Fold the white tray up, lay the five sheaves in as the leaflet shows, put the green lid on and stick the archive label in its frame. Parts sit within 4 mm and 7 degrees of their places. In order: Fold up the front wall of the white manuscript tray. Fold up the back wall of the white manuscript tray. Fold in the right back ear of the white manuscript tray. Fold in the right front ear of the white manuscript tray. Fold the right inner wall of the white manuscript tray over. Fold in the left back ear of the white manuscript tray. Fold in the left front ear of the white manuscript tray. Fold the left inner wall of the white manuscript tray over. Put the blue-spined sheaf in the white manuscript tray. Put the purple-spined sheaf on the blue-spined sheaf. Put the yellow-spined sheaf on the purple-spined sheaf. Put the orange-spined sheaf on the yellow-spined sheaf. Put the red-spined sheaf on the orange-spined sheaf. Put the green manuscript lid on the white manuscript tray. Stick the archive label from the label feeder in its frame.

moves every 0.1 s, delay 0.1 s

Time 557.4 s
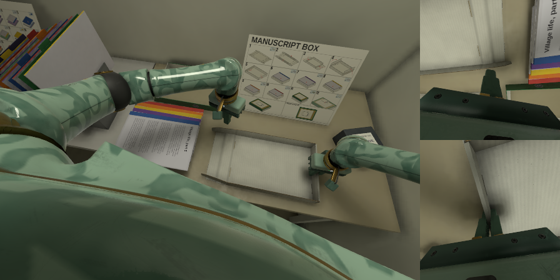C563 R599668294501600500403501523006e617560248 L516642342509599496415510552000e442581322

L494527523499477499500
L497525515500482499500
L499516507500489500500
hold
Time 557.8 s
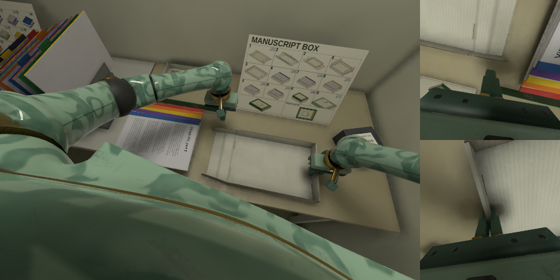C563 R599668294501600500403501523006e617560248 L514652351511599497404512524000e444583319

L500500499
hold
hold
hold
L499515499
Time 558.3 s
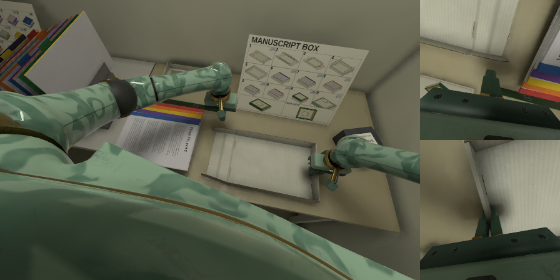C563 R599668294501600500403501523006e617560248 L514653351511599497403511523000e445584319

L499530498501500500500
L501535498
L502529497
L498518488
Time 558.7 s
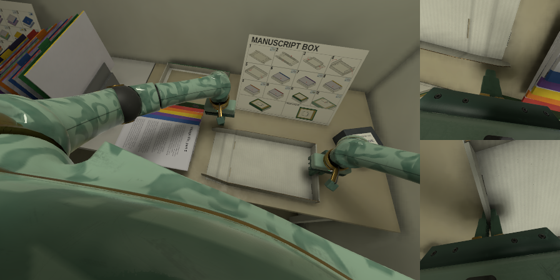C563 R599668294501600500403501523006e617560248 L514663351511599498403511523000e448587316

L495507478
L496500470
L500499464
L510499463
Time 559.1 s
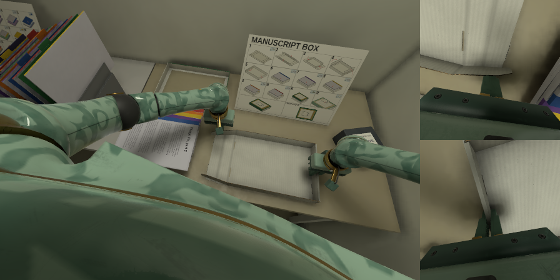C563 R599668294501600500403501522006e617560248 L513667343511599498403511523000e445590313

R500499500500501500500 L519500465
L529500470
L534500478
R500500500 L536499489
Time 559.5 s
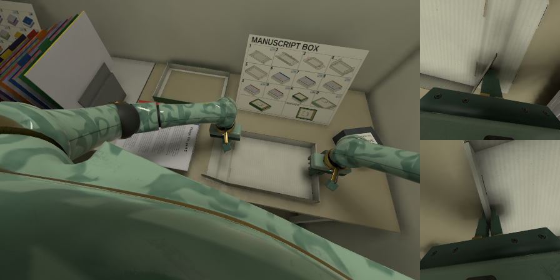C563 R599668294501600499403501523006e617560249 L520667328511599498403511523000e447594310

L536499497
L533499506
L530499512
L524499516500499500500
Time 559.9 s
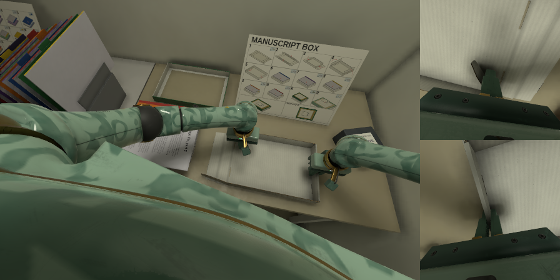C563 R599668294501600499403501523006e617560249 L534667326511599498403511523000e462593308

L518499517
L511499514
L506499510
L502499506
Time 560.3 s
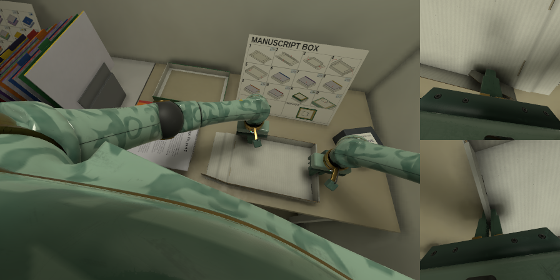C563 R599668294501600499403501523006e617560249 L543667333510599497403511522000e474589307

L499498501
L490491489
L481483479
L477473479e460506510
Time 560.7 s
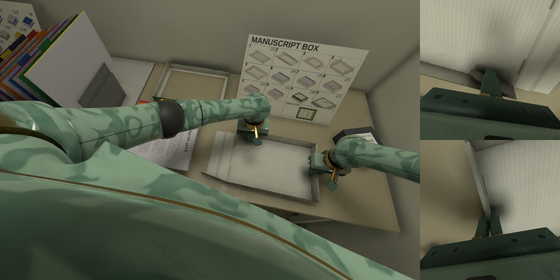C563 R599668294501600499403501523006e617560248 L542666332511599498403511522000e472589308

L477469482
L474479476
L469493467
L465501462
